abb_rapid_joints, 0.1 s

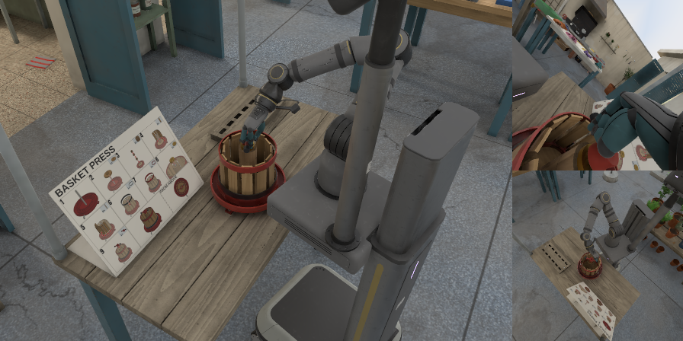R joints 91 52 93 137 0 46 -89, 311 108 221, -1 26 -97, -4 96 26, 0, tips 17 37 67, 15 37 103, 5 37 62. Torso joints 588. Base. Camera -390 820 1108, 49 -52 -70, -73 -69 0
MoveAbsJ [91.0,52.3,92.6,136.8,-0.1,46.0,-89.4], vmax, fine, tool0;
g_MoveTo 0.0;
Set_thumb [17.4,36.7,67.5];
Set_index [15.0,36.8,103.4];
Set_middle [5.0,36.9,62.4];
Set_torso [588.4];
Set_base [0.0,0.0,0.0];

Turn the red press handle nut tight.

MoveAbsJ [78.2,52.5,86.2,127.6,0.0,45.0,-88.1], vmax, fine, tool0;
Set_thumb [18.0,36.9,68.0];
Set_index [14.4,39.8,104.1];
Set_middle [5.0,36.9,62.3];
Set_base [-0.1,-0.1,0.0];
